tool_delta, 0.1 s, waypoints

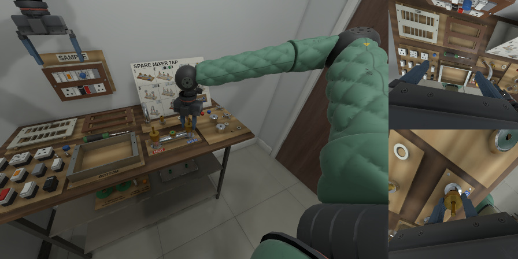R -24 379 503, 0 100 0, 95 0 -32, 38. L -471 118 545, 0 100 0, 92 0 39, 110. Base. Head -23 38. Camera 1294, 0 62 78, 100 0 0

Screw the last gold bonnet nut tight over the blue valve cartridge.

R500499500500500501509 L500500500500500500500 B500499500 E503500
